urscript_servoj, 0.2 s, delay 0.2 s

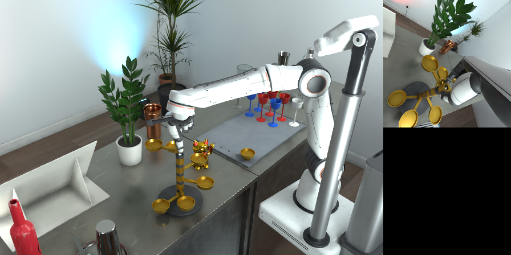R joints -57 11 95 -68 95 59, 458 359 282, -5 -14 -99, 91 -41 1, 11, tips 22 43 176, 22 87 178, 10 64 89, -15 61 80, -31 59 72. Torso joints 585. Base. Camera -532 1072 1115, 67 -52 -53, -61 -79 0
servoj([-0.9926, 0.1910, 1.6513, -1.1853, 1.6519, 1.0366])
rq_move(234)
set_thumb([0.022, 0.043, 0.176])
set_index([0.022, 0.087, 0.178])
set_middle([0.010, 0.064, 0.089])
set_ring([-0.015, 0.061, 0.080])
set_little([-0.031, 0.059, 0.072])
set_torso([0.585])
set_base([0.000, 0.000, 0.0000])

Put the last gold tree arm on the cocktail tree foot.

servoj([-0.9894, 0.1650, 1.7152, -1.1569, 1.5669, 1.1205])
rq_move(255)
set_thumb([0.025, 0.068, 0.169])
set_index([0.026, 0.062, 0.170])
set_middle([0.010, 0.064, 0.088])
set_ring([-0.015, 0.061, 0.079])
set_little([-0.030, 0.059, 0.073])
